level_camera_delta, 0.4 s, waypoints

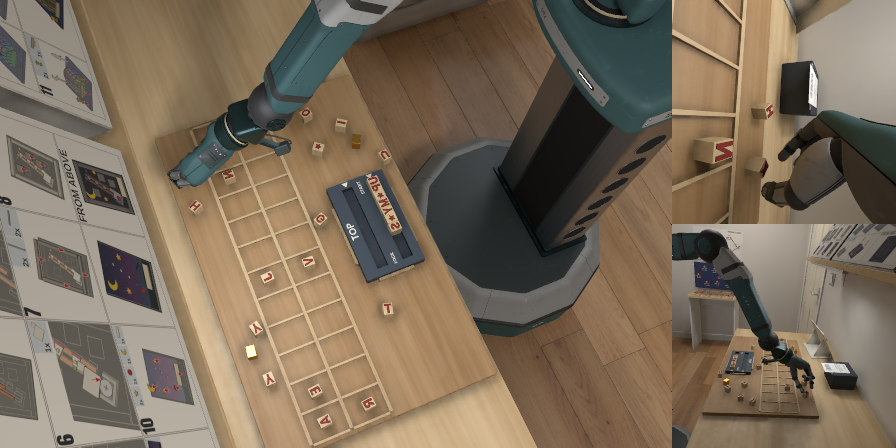R -247 1145 597, -53 76 37, -57 0 -82, 19, tips 15 23 124, 16 71 126, 6 44 74. Base. Camera 1206, 2 92 39, 100 -2 0

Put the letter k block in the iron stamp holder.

R501513500502498504501t500500500i500500500m500500500 B500500500
